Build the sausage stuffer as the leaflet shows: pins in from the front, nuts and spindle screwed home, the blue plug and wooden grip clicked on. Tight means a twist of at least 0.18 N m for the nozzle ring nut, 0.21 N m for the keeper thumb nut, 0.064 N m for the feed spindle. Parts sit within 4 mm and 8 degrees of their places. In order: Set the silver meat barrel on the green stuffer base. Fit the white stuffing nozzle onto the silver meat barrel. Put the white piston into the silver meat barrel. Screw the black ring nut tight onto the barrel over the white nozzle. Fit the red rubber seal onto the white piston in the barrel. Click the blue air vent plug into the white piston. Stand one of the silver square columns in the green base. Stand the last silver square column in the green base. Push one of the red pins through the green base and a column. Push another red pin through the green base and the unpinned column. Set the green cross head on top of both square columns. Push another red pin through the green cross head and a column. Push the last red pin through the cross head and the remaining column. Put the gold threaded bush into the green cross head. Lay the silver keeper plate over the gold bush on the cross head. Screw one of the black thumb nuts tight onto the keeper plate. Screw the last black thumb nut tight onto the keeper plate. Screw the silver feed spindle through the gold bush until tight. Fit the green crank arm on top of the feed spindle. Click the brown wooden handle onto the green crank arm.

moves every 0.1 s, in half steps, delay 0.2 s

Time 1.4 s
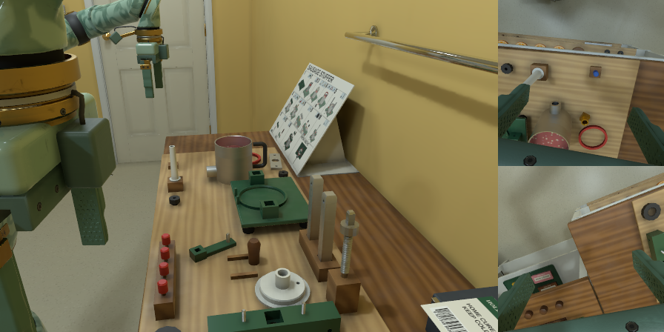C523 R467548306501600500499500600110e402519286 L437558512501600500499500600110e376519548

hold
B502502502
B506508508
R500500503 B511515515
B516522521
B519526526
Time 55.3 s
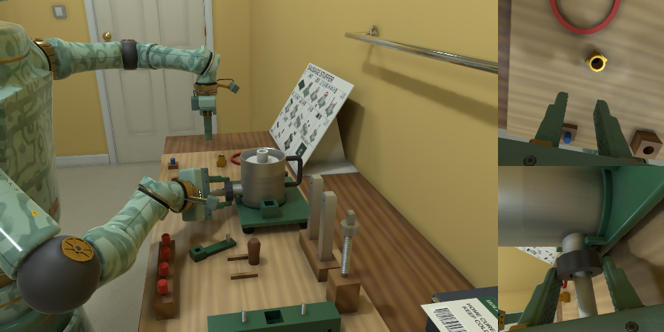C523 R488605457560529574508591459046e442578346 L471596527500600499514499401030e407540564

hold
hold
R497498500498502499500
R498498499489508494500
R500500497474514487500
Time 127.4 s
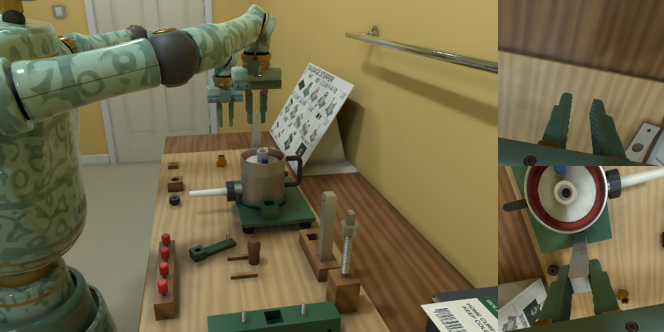C523 R505570478500600500401500484020e468523416 L483596555501600500599499513022e412530572

R498518499
R498518499
R498520499
R498518499
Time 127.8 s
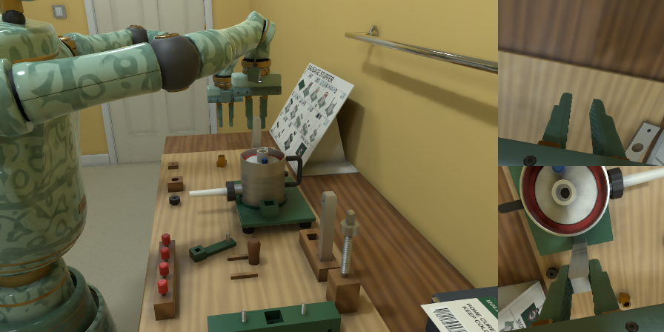C523 R505574478500600500401500484020e469526415 L483596555501600500599499512022e412530572

R498510499
hold
hold
R498500499500500500512
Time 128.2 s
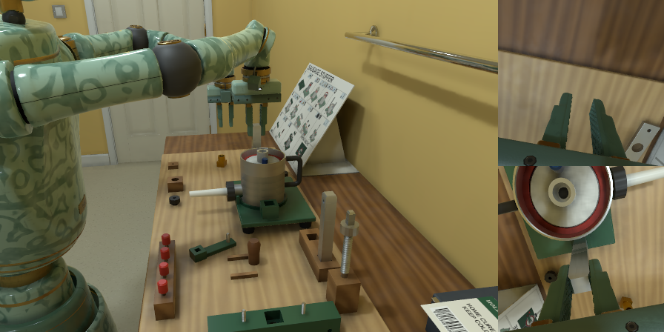C523 R505577478500600500401500484020e469527415 L483596555501600500599499512022e412530572

hold
hold
hold
R499492502
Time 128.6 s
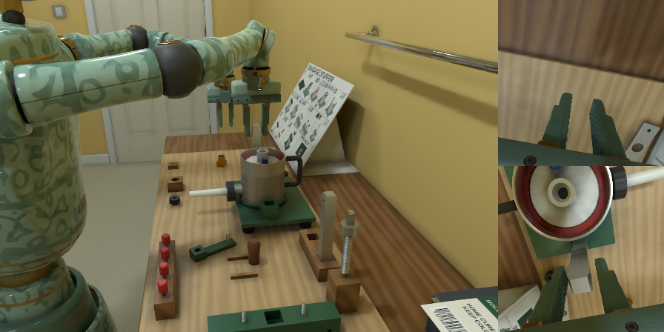C523 R505578478500600500401500484032e470527415 L483596555501600500599499513022e412530572

R500480500
R498462499
R498444499
R497444500
R497456500
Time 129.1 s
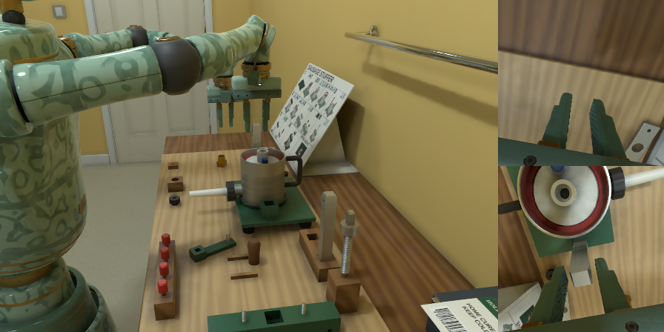C523 R505573478500600500401500484032e469525415 L483596555501600500599499513022e412530572

R500474500
R501488498
hold
hold
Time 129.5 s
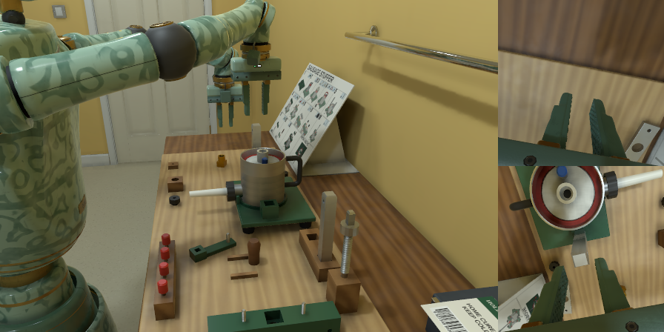C523 R505564478500600500401500484032e467520417 L483596555501600500599499513022e412530572

hold
R497494500 L500492500
R496478499e492498507 L500476500501500498500e496506499
R496460499e483490515 L498460499e493506497
R496452499e475480521 L496452499e492496494
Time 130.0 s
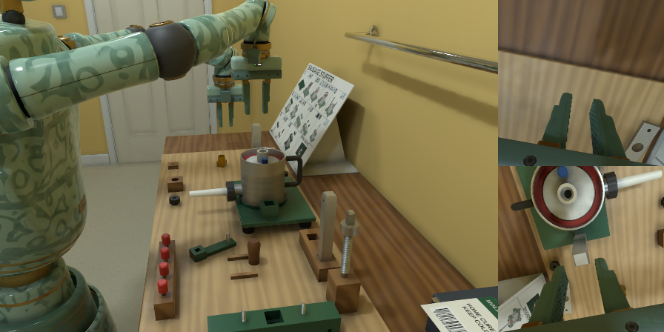C523 R505563478500600500401500484032e467520418 L483595555501600500599499512022e411531572

R498458499e473478524 L497458500e496494492
R503470500e471478526 L502470501e500494490
Re481494520 Le503506493
R500500500
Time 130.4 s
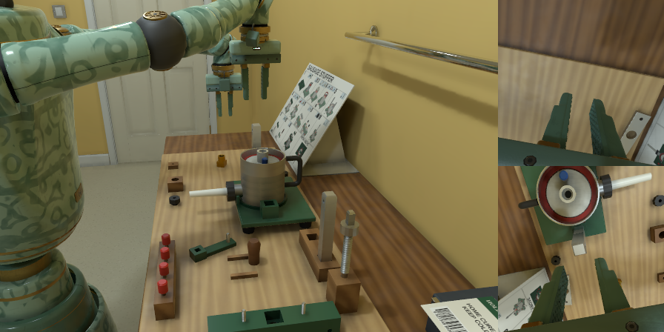C523 R505553478500600501401500484032e461515423 L482585555502600500599498513022e410530570

R500504500
R500498500500500500500
R498496499
R498496499500502500512
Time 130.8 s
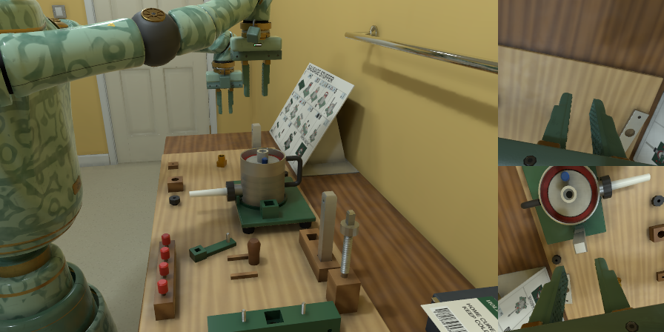C523 R505553478500600500401500484032e460516424 L483585555502600500599498513022e410531570

R505500484500510500500
R515504463500520500500
R525510431500538500500
R535514402500556500500
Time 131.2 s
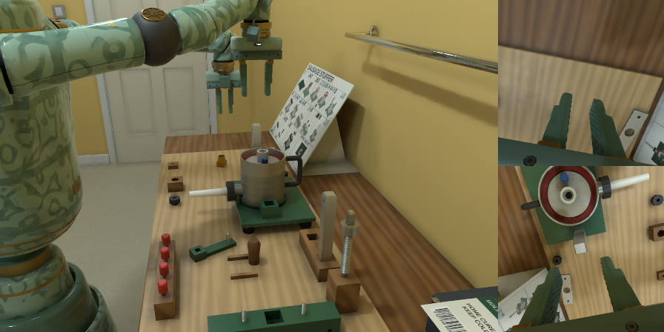C523 R506553476500600500401500489044e463518419 L483585555502600500599498513022e410531570

R542516388500564500500
R545516384500566500500
R544518382499568502500
R543516383500566503500
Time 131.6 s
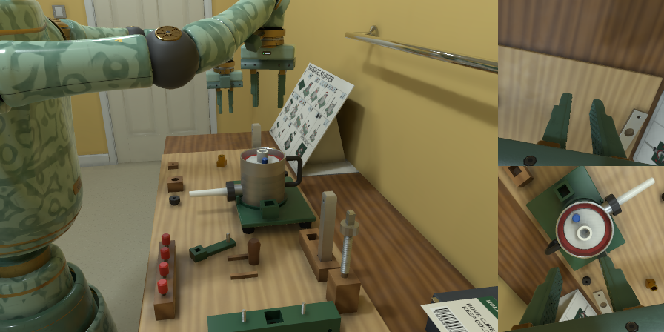C523 R514556455501600500405501530044e472523397 L483585555502600500599498513022e410531570

R545516384500566500500
R545516384500566500500
R543516383500566500500
R543516386500566500500
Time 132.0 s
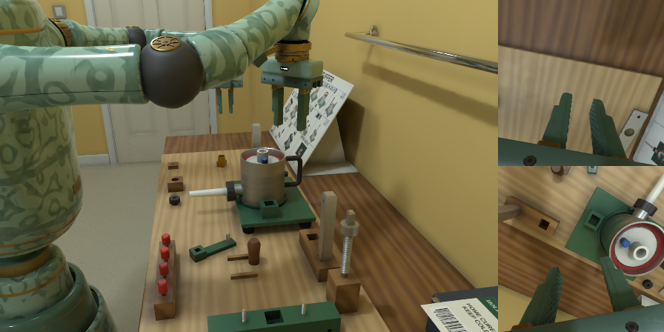C523 R523560430501600500431500573044e474524377 L483585555502600500599498513022e410531570

R539518395500560500500
R535520410500552500500
R525524438498536499500
R513530464498520499500
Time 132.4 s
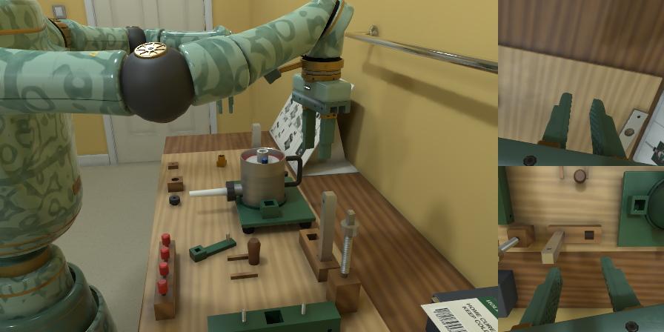C523 R531564408500600501467499595044e473524367 L483585555502600500599498513022e410531570

R504526485
R501518496500502500500
R498508499
hold
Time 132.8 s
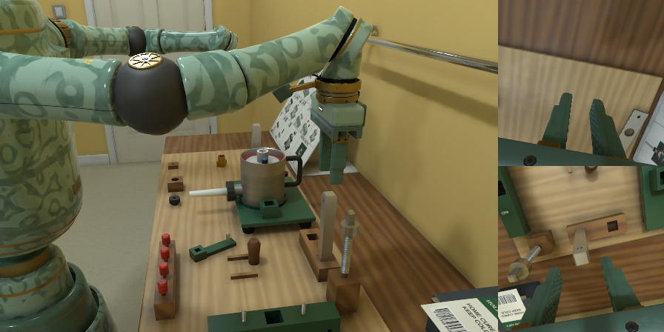C523 R535570399501600500485500599044e472527364 L483585555502600500599498513022e410531570

hold
R500518503500498500500
R500536503
R502540501e497530503
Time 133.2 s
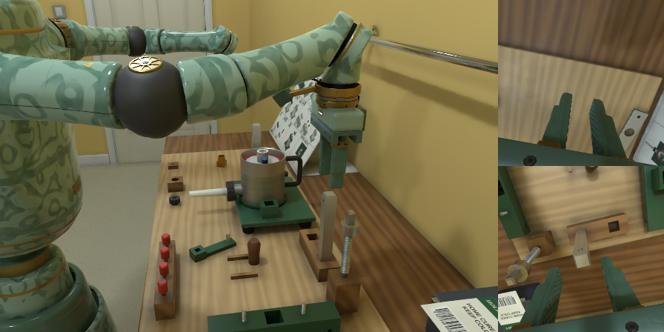C523 R535571399501600500485500599044e472528364 L483585555502600500599498513022e410531570

R500534500
R500532500
R500528500
R500522500
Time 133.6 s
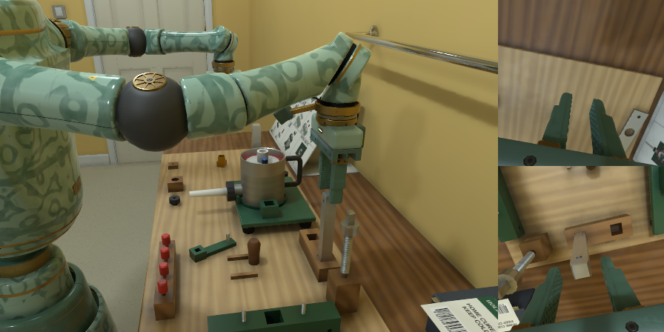C523 R535580399500600500485500599044e472534365 L483585555502600500599498513022e410531570

R497514500
hold
hold
hold
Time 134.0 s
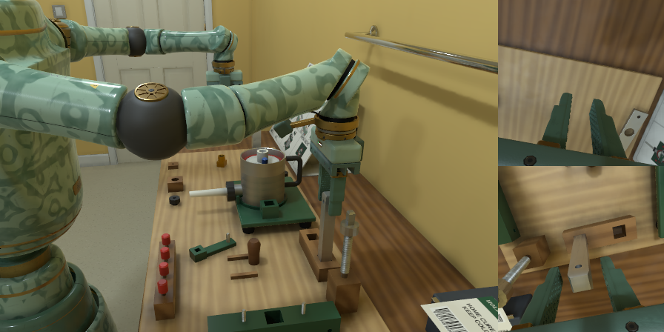C523 R535584399500600500485500599044e472536365 L483585555502600500599498513022e410531570

R500498500500498500460
R500498500500498500460
R498498499500500500461
hold
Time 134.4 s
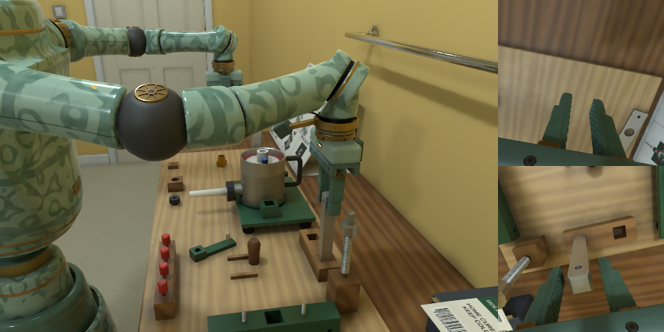C523 R535584399500600500484500599020e472535365 L483585555502600500599498513022e410531570

R498492499
R500478500
R499468502
R497464500
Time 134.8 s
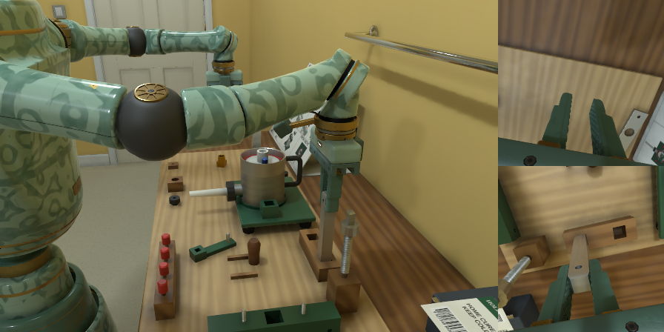C523 R535582399500600500484500599020e472535365 L483585555502600500599498513022e410531570

R498462499
R500460500
R499466502
R499474502
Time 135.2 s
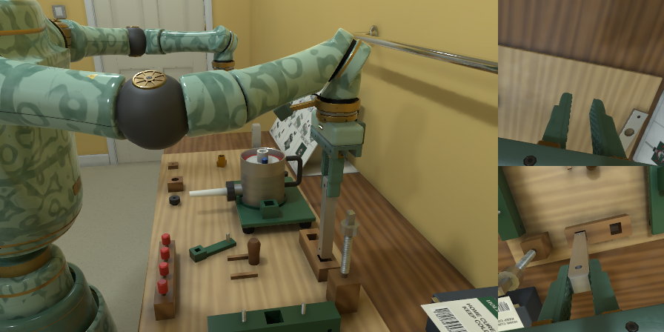C523 R535575399500600500484500599020e472531365 L483585555502600500599498513022e410531570

R498484499
hold
hold
hold
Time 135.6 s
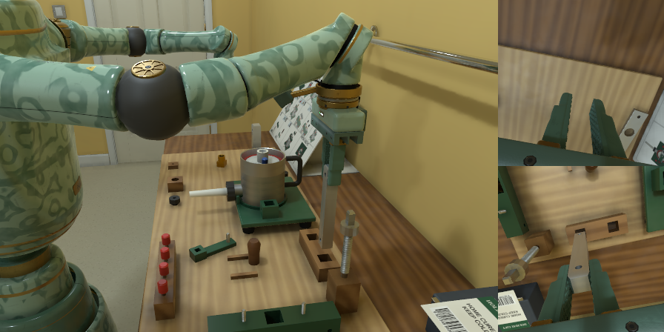C523 R535571399500600500484500599020e472529365 L483585555502600500599498513022e410531570

R490494512
R479490529
R463484555
R451480576
R445478587
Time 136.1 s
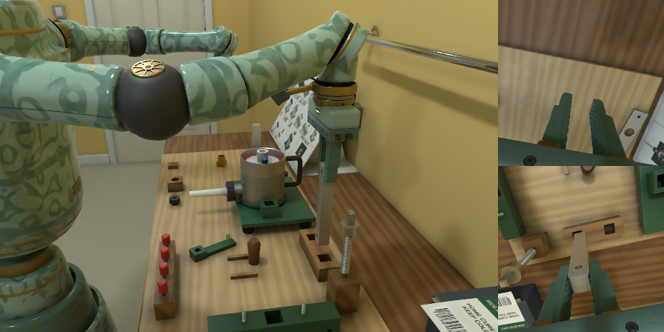C523 R532570403500600500484500599020e472528365 L483585555502600500599498513022e410531570

R443476590
R441476589
R444480586
R452488575501498498500
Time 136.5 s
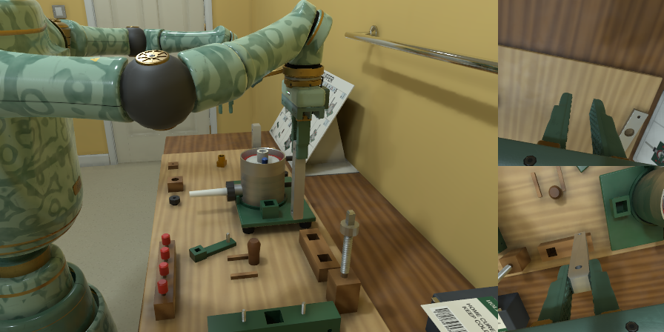C523 R522566420501600500484500599020e473526369 L483585555502600500599498513022e410531570

R463498555
R478510531
R489520514502500501500
R496520505
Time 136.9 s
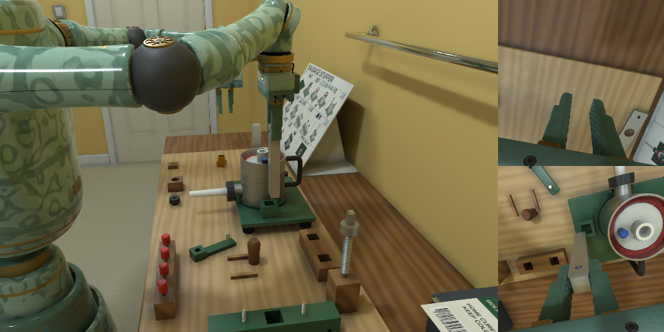C523 R512564437501600500483500599020e474523376 L483585555502600500599498513022e410531570

R499512502
R500504500
hold
hold
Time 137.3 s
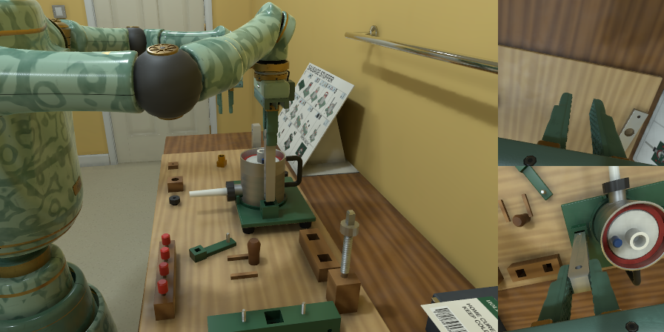C523 R511568438501600501483499599020e474525377 L483585555502600500599498513022e410531570

hold
R498500499500500500504
R497504497
R497508497
R500510497
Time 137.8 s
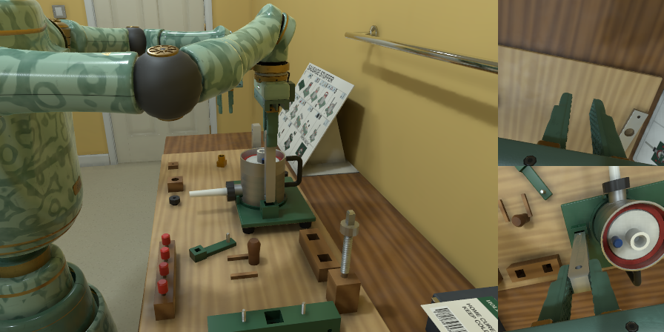C523 R511569438501600501483499599020e474526376 L483585555502600500599498513022e410531570

R500512500
R498516499
R498518499
R498520499
